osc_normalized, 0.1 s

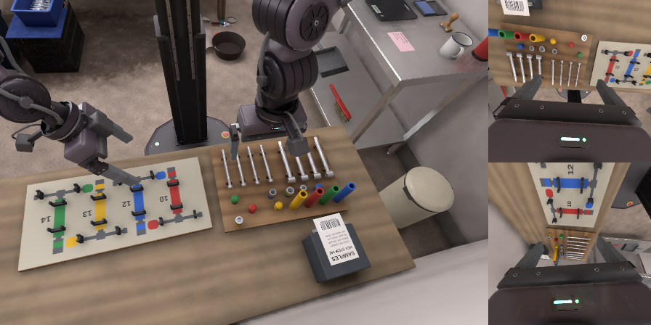R 442 -166 1012, 10 51 -86, -98 -8 -16, 106. L 492 104 1055, 0 0 -100, 0 -100 0, 110. Base. Camera 754 -50 1522, -44 21 -87, 23 97 11

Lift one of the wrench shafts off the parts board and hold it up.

[0.004, 0.054, 0.002, 0.108, -0.158, 0.093, -0.20, -0.054, 0.103, -0.120, 0.000, 0.000, 0.000, -0.27, 0.000, 0.000, 0.000]
